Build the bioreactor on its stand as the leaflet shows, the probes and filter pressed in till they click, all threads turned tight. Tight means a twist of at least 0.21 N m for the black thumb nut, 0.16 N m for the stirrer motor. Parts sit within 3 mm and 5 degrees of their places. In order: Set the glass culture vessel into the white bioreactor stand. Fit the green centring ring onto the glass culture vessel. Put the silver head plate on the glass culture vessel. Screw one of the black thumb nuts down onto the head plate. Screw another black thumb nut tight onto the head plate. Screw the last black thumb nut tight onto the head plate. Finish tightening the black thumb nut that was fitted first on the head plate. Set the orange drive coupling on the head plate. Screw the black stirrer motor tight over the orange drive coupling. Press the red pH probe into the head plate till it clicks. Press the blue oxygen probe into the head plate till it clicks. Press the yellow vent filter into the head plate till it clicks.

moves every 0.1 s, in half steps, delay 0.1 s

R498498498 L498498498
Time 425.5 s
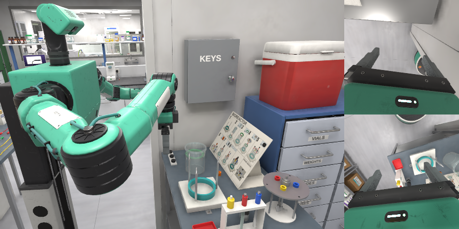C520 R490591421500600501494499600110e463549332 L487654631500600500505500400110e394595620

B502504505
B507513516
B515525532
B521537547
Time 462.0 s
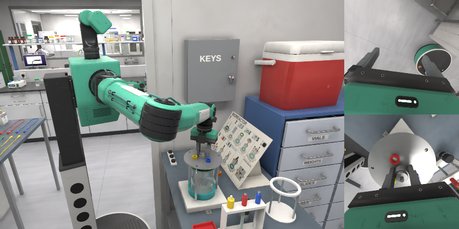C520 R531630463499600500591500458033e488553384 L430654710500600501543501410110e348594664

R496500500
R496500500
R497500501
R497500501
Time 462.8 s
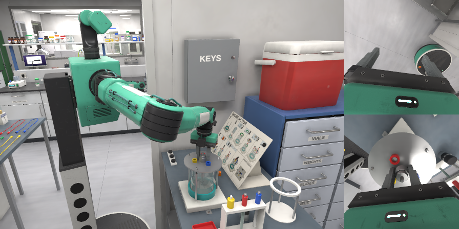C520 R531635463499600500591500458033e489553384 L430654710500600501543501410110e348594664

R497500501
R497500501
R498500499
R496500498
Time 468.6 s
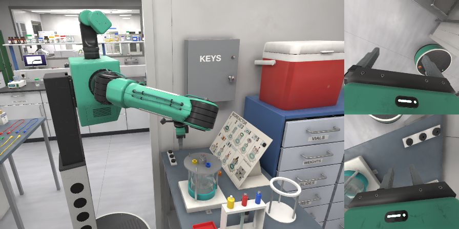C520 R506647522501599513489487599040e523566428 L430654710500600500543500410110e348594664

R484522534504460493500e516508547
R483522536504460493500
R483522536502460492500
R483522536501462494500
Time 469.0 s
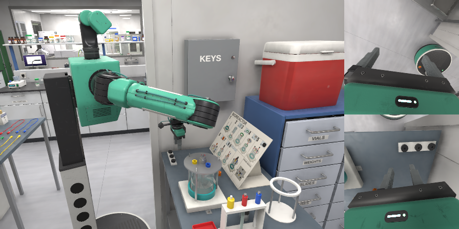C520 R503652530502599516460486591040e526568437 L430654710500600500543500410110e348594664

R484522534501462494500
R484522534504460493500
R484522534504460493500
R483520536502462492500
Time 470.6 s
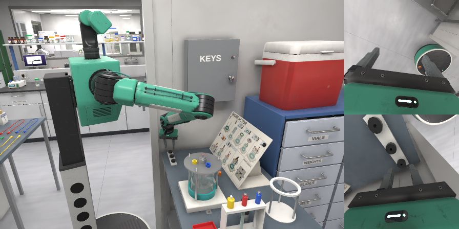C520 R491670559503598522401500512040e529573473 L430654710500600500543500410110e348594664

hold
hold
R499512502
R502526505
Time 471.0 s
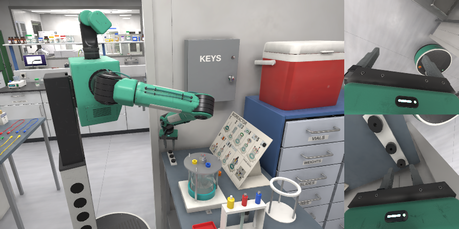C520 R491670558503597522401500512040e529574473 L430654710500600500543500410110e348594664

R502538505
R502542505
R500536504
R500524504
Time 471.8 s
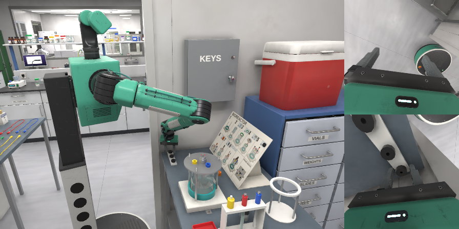C520 R492681561503597522401500512040e527580476 L430654710500600500543500410110e348594664

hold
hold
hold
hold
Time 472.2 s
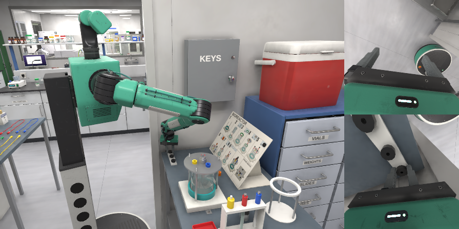C520 R492681561503598522401500512026e527580477 L430654710500600500543500410110e348594664

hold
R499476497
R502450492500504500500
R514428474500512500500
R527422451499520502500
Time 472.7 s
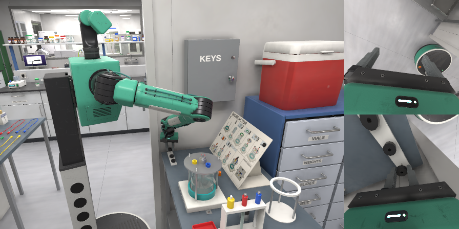C520 R493672559503598522401500516027e529575473 L430654710500600500543500410110e348594664

R540420433499526502500
R549426422497528501500
R553434417497528501500
R557440415497528501500
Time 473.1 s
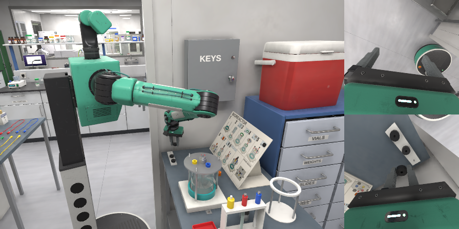C520 R503657544507598520406499535026e530564454 L430654710500600500543500410110e348594664

R557448410497530501500
R556454408497528501500
R557456406500528500500e471460398
R557458403500528500500
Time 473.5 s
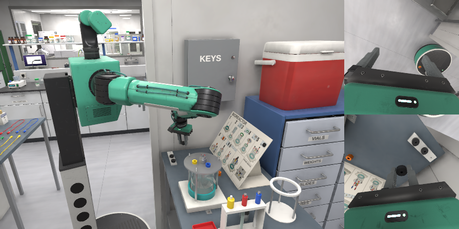C520 R514648528509598517414499551026e527558437 L430654710500600500543500410110e348594664

R555460402498528499500
R555460402498528499500
R557460403498528499500
R555460402500530500500
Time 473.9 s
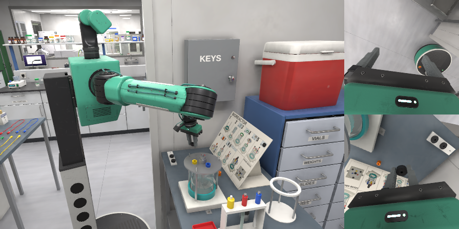C520 R525639508513598515426500568026e518552416 L430654710500600500543500410110e348594664

R555462402501530498500
R553462401501528498500
R556462401501528498500
R555462402501528498500
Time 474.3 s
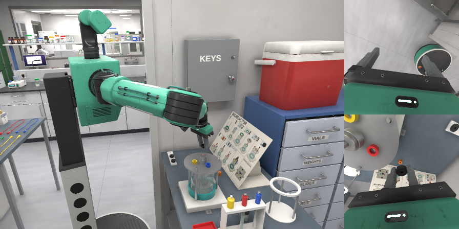C520 R539630485517598512444499583026e501549394 L430654710500600500543500410110e348594664

R552466408499526497500
R546470418499524497500
R534482437500518500500
R523490458501512498500
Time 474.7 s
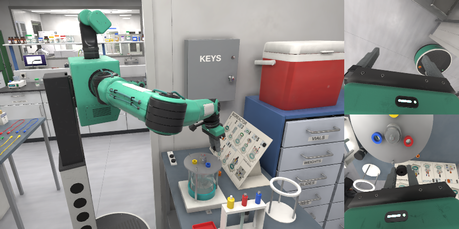C520 R548624468520598510459499591026e490550385 L430654710500600500543500410110e348594664

R510496478
hold
hold
hold
R496500498
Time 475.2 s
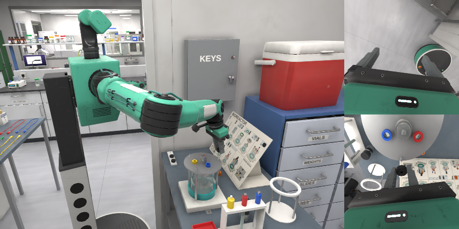C520 R550624466521597509461500592026e489550384 L430654710500600500543500410110e348594664

R494504499
R494506499502500501500
R494508499
R495510497
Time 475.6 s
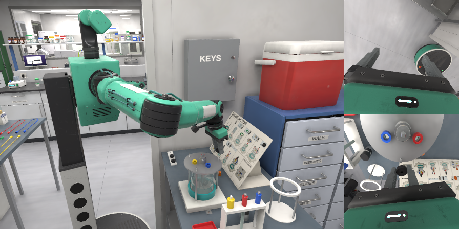C520 R549625466520597510461499592026e488550384 L430654710500600500543500410110e348594664

R496510498
R498508499
R498508499
R498510499
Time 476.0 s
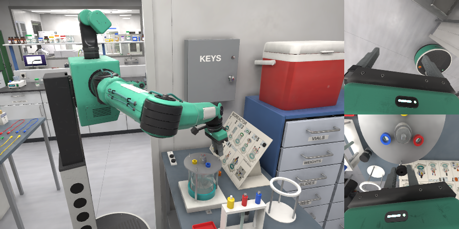C520 R549628466520597510461499592026e489550384 L430654710500600500543501410110e348594664

R498510499
R498508499
R496508498
R496510498
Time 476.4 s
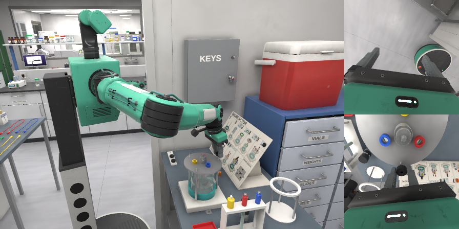C520 R549630466520597510461499592026e489551385 L430654710500600500543500410110e348594664

R498510499
R498508499
R498512499
R498510499
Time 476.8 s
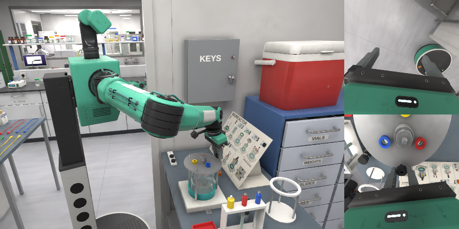C520 R549632466520597510461499592026e490551385 L430654710500600500543501410110e348594664

R498508499
R498508499
R498510499e508494506 Le504502502
R498508499
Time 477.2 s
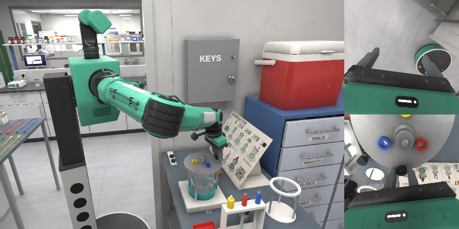C520 R549634466520597510461499592026e490551386 L430654710500600500543500410110e348594664

hold
hold
R498500499500500500500
hold
hold
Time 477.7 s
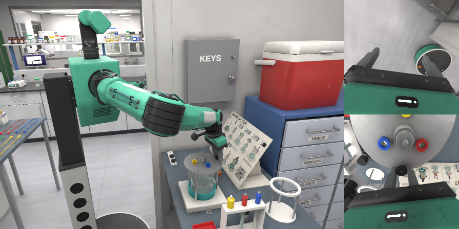C520 R549634466520597510461499592026e491550386 L430654710500600500543500410110e348594664

hold
R498498499
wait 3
R498498499500500500511
hold
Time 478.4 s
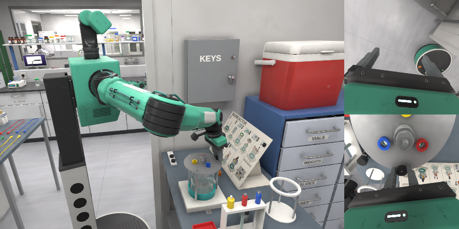C520 R549634466520597510461499592036e490550386 L430654710500600500543500410110e348594664

hold
R498502499498500504500
R496504498496500512500
R496504498492500519500
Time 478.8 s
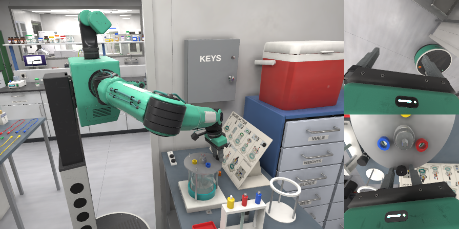C520 R549635466517598508461499592037e492550387 L430654710500600500543501410110e348594664

R496500498489500524500
R498496499488500523500
R497494501491500518500
R496496498495500509500
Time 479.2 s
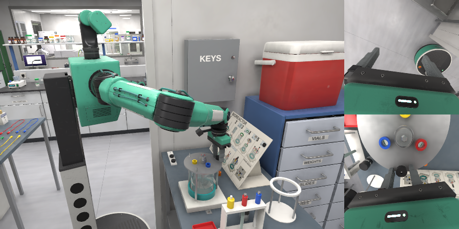C520 R549635466503600501461500592037e497549391 L430654710500600500543501410110e348594664

R496496498498500504500
hold
hold
hold
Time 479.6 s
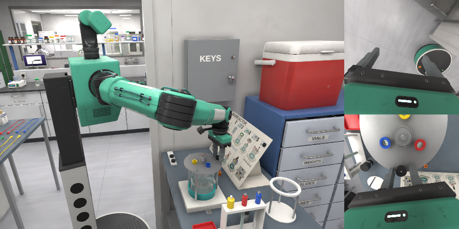C520 R549634466500600500461500592037e499549392 L430654710500600500543501410110e348594664

R498500499
hold
R499502497
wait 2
R498498499
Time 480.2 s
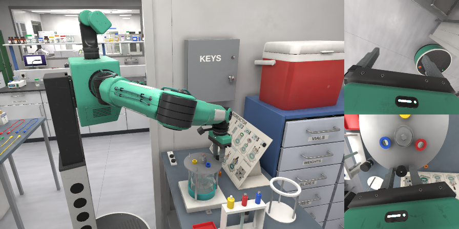C520 R549635466500600500461500592037e499549392 L430654710500600500543500410110e348594664

hold
R498498499500510500478
R498498499500550500500
R498498499501590498500
R497498501501610498500e501498503
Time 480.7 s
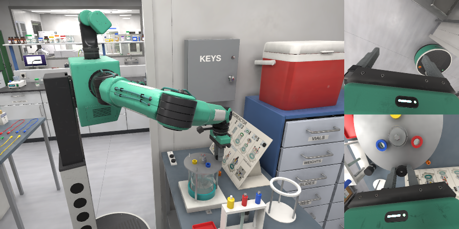C520 R549635466500600500483500599026e499549392 L430654710500600501543501410110e348594664

R498498499501614498500
R498498499501614498500
R498498499501614498500
R498498499501614498500e503498504 Le504502502
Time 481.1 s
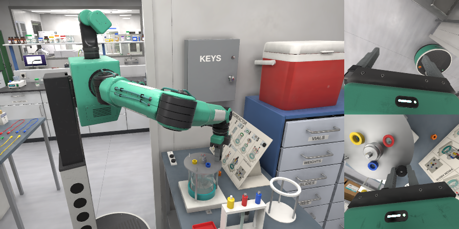C520 R549635466500600500560500580026e499549392 L430654710500600500543501410110e348594664

R498498499499614497500
R498498499499614497500
R496498498499614497500
R496498498501614498500e503500504
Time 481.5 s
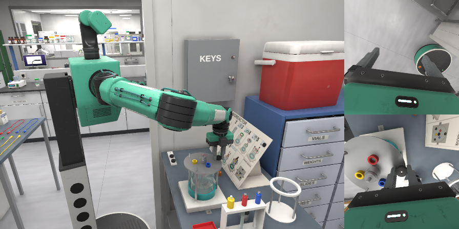C520 R549635466499600500600501500026e499550392 L430654710500600500543500410110e348594665

R496498498499614497500
R496498498499614497500
R496498498499614497500
R496498500499614497500e504498505 Le504502502
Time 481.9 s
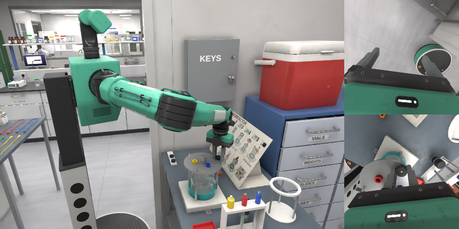C520 R549635466499600501568501426026e499550392 L430654710500600500543501410110e348594664

R496498500499614497500
R496498500498614499500
R496498500498614499500
R496498500498614499500e505500503
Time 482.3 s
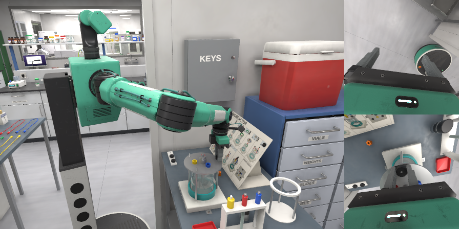C520 R549635466500600501502501400026e499550392 L430654710500600501543501410110e348594665

R496498500498612499500
R496498500498612499500
R496498500500614500500e507498504
R496498500500614500500
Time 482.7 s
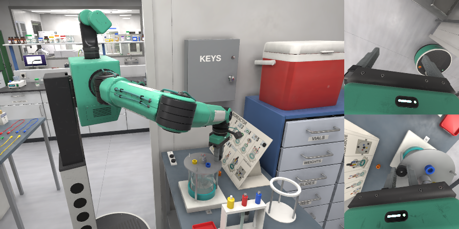C520 R549635466500600500422500438026e498550392 L430654710500600500543501410110e348593665

R496498500500614500500
R496498500500614500500
R496498500498604499500
R497498501498570499500e504496505 Le504502502
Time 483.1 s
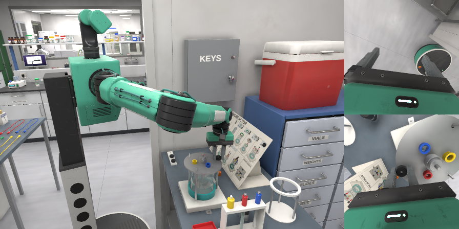C520 R549635466500600500401500513026e498551392 L430654710500600500543501410110e348593665

R497496501500524500510 Le504510500
R497496501500462500509
R496498498500416500500e504498502
R499500497500394500500
